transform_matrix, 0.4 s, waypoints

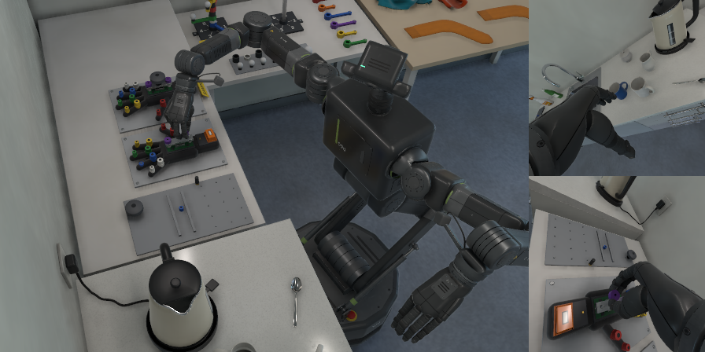R 429 -395 966, 1 1 -100, 78 62 2, 13, tips 14 32 124, 24 59 125, 6 61 125, -10 42 56, -22 42 51. L 351 503 1199, 0 0 -100, -100 0 0, 96, tips 15 12 123, 21 -106 124, 4 -106 125, -13 -107 122, -28 -104 102. Base. Camera 914 705 2250, -37 -50 -78, -83 55 4
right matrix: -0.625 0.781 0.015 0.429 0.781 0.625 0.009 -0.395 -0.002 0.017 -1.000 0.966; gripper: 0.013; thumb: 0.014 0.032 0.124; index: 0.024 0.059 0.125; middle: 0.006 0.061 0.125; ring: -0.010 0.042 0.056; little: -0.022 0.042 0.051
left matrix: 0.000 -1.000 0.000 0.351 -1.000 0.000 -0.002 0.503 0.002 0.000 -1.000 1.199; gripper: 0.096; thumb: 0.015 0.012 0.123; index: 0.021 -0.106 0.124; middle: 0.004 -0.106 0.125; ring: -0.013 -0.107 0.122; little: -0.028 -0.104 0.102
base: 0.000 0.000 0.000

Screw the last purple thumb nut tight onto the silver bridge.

right matrix: -0.657 0.754 0.015 0.411 0.754 0.657 0.010 -0.408 -0.002 0.018 -1.000 0.955; gripper: 0.000; thumb: 0.017 0.051 0.118; index: 0.022 0.049 0.121; middle: 0.005 0.053 0.122; ring: -0.010 0.042 0.057
base: 0.000 0.000 0.001
